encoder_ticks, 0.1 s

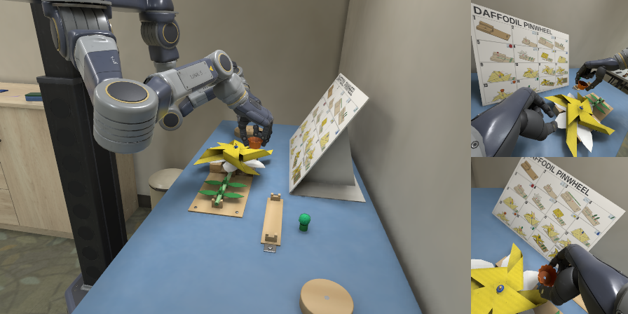R joints 43 68 -93 115 41 -71 66, 448 -51 891, -4 17 -98, 98 22 0, 20, tips 15 22 124, 15 69 126, 6 44 69, -10 41 61, -21 40 55. L joints 60 8 -31 108 67 -101 -4, 384 161 886, -21 -76 -62, -96 27 0, 1, tips 15 -35 125, 16 -58 125, 7 -44 74, -10 -40 66, -21 -39 59. Torso joints 540. Base. Camera 517 -838 1182, -14 91 -39, 99 17 3
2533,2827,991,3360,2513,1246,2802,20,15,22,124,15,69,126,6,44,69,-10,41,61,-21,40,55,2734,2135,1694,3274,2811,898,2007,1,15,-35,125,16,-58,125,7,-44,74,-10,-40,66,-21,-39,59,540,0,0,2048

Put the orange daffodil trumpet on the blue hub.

2501,2826,977,3395,2523,1257,2776,5,14,26,124,15,64,125,6,44,69,-10,41,60,-21,40,55,2734,2136,1694,3275,2812,898,2009,2,15,-35,125,16,-58,125,7,-44,74,-10,-40,66,-21,-39,59,539,0,0,2048
